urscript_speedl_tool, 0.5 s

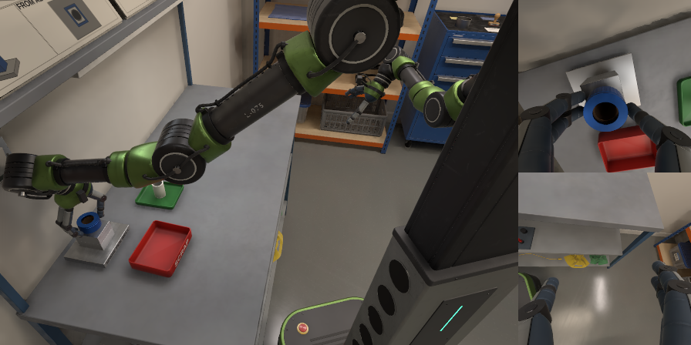R 375 672 1166, -53 79 30, 15 -26 95, 126, tips 0 -75 146, 12 74 147, -12 74 147. L -445 697 581, 0 100 0, 54 0 84, 55, tips 0 37 145, 12 -35 147, -12 -35 147. Base. Camera 796, 1 66 75, 100 -2 0

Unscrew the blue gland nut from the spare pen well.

speedl(in_tool([0.000, 0.000, 0.000, 0.00, 0.00, 0.00]), a=5) # right
rq_move(0) # right
set_thumb([0.000, 0.000, 0.000]) # right
set_index([0.000, 0.000, 0.000]) # right
set_middle([0.000, 0.000, 0.000]) # right
speedl(in_tool([-0.002, -0.001, 0.001, 0.01, 0.00, -1.13]), a=5) # left
rq_move(188) # left
set_thumb([0.000, -0.047, -0.015]) # left
set_index([0.000, 0.033, -0.010]) # left
set_middle([0.000, 0.032, -0.010]) # left
set_base([0.000, 0.000, 0.000])
